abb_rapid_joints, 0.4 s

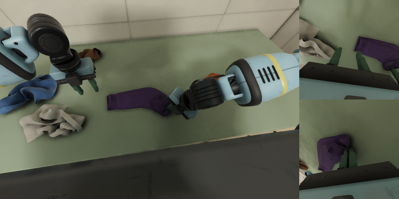R joints 121 45 -119 132 50 -55 150, 418 -133 818, 32 26 -91, -69 -60 -41, 3. L joints 111 41 -82 107 86 -94 72, 490 179 912, 0 -1 -100, 11 -99 1, 45. Torso joints 393. Base. Head -8 58. Camera 187 -10 1281, 52 -7 -85, -14 -99 0
T_ROB_R: MoveAbsJ [121.5,45.3,-119.0,132.4,50.3,-55.2,149.8], vmax, fine, tool0;
T_ROB_R: g_MoveTo 3.2;
T_ROB_L: MoveAbsJ [111.2,40.9,-82.0,107.0,86.4,-94.3,72.1], vmax, fine, tool0;
T_ROB_L: g_MoveTo 44.7;
Set_torso [392.7];
Set_base [0.0,0.0,0.0];
Set_head [-8.0,58.1];

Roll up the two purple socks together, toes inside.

T_ROB_R: MoveAbsJ [122.3,45.4,-118.5,132.9,51.5,-55.8,149.4], vmax, fine, tool0;
T_ROB_R: g_MoveTo 18.9;
Set_base [0.0,-0.1,0.0];
Set_head [-7.9,58.0];
